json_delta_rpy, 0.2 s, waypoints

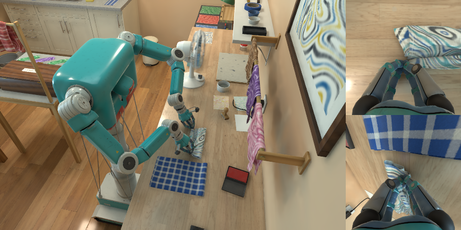R 483 -64 942, 50 8 -86, -62 73 -30, 3, tips 0 -5 126, 6 0 127, 0 11 123, -9 0 124. L 459 130 932, 49 -3 -87, 62 -68 38, 0, tips 0 5 125, 6 0 124, 0 -8 125, -5 0 122. Base. Camera 582 -909 2011, -16 71 -69, 98 22 -1

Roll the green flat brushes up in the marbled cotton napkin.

{"right": {"position": {"x": -3.5, "y": -1.0, "z": -4.6}, "rotation": {"roll": -0.6, "pitch": 2.5, "yaw": 0.0}, "grip": 0.00, "thumb": {"thumb_x": 0.0, "thumb_y": 17.9, "thumb_z": -10.8}, "index": {"index_x": -23.9, "index_y": 0.0, "index_z": -14.7}, "middle": {"middle_x": 0.0, "middle_y": -18.0, "middle_z": -10.6}, "ring": {"ring_x": 20.0, "ring_y": 0.0, "ring_z": -13.0}}, "left": {"position": {"x": -0.4, "y": -0.2, "z": -0.5}, "rotation": {"roll": 0.2, "pitch": 1.6, "yaw": 0.0}, "thumb": {"thumb_x": 0.0, "thumb_y": -17.2, "thumb_z": -10.5}, "index": {"index_x": -20.3, "index_y": 0.0, "index_z": -13.6}, "middle": {"middle_x": 0.0, "middle_y": 21.1, "middle_z": -13.7}, "ring": {"ring_x": 16.0, "ring_y": 0.0, "ring_z": -10.7}}, "base": {"forward": 0.2, "left": 0.0, "turn_left": 0.0}}
